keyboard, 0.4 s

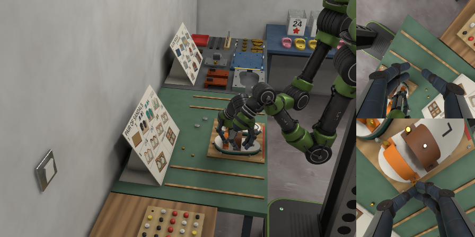R 216 1044 1373, 0 100 0, 74 0 -67, 0, tips 0 -5 145, 12 9 147, -12 2 145. L 247 909 1159, 0 100 0, -94 0 -33, 23, tips 0 20 145, 12 -19 147, -12 -19 146. Base. Camera 1139, 0 56 83, 100 0 0

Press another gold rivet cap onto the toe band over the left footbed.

R> f9 w2
